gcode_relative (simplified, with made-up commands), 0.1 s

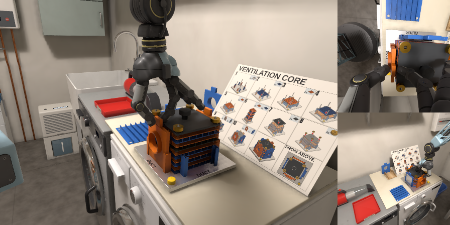R 505 -132 172, 7 -3 -100, 94 -33 7, 18, tips 0 -22 176, 30 125 157, 0 19 178, -30 125 157. Base. Camera 92 -519 402, 71 60 -36, 65 -76 3

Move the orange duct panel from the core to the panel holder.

G91 G1 X0.0 Y0.0 Z0.0 A0.0 B0.0 C0.0 S13.2
M100 (thumb) 0.0 3.1 0.6
M100 (middle) 0.0 -3.2 -0.3
